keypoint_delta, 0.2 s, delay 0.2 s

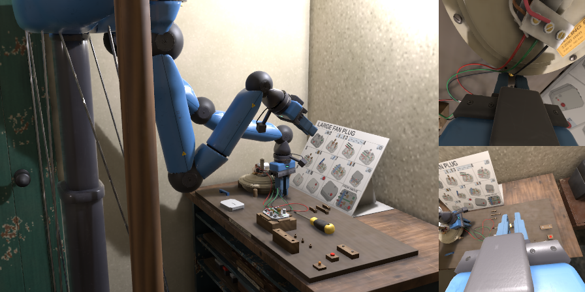R 261 290 1436, 69 65 32, 42 0 -91, 14. L 226 603 1794, 0 100 0, 77 0 63, 19. Base. Camera 638, 0 23 97, 100 2 0

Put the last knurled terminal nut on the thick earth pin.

R501500500 L499502500492501490510501505 B500500500
